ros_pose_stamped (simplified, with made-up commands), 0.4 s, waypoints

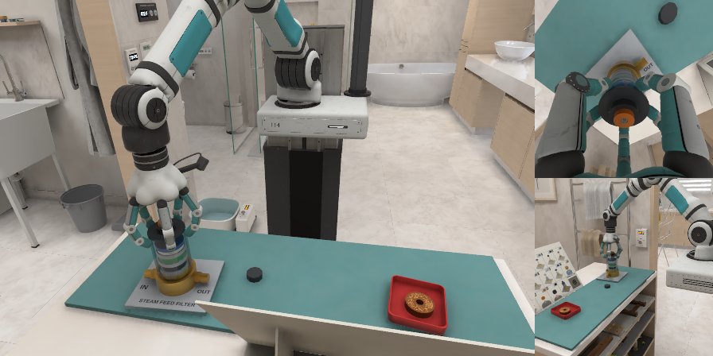R 634 -179 155, 0 0 -100, 100 -2 0, 67, tips 0 -41 147, 39 -12 146, 24 34 146, -25 34 146, -39 -13 146. Base. Camera 1131 152 553, -86 -21 -46, -22 98 -4
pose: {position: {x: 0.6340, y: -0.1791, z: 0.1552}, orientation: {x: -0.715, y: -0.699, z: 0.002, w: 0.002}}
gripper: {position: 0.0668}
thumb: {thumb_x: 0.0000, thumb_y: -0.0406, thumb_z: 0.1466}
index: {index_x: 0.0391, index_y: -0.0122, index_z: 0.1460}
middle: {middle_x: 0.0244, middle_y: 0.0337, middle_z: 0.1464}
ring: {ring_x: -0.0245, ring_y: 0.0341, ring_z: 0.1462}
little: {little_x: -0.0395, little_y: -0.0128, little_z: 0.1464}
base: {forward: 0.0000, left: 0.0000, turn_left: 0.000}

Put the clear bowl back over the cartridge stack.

pose: {position: {x: 0.6343, y: -0.1790, z: 0.1497}, orientation: {x: -0.805, y: -0.593, z: 0.001, w: -0.003}}
gripper: {position: 0.0518}
thumb: {thumb_x: 0.0000, thumb_y: -0.0225, thumb_z: 0.1401}
index: {index_x: 0.0167, index_y: -0.0058, index_z: 0.1375}
middle: {middle_x: 0.0099, middle_y: 0.0142, middle_z: 0.1379}
ring: {ring_x: -0.0102, ring_y: 0.0138, ring_z: 0.1375}
little: {little_x: -0.0165, little_y: -0.0060, little_z: 0.1378}
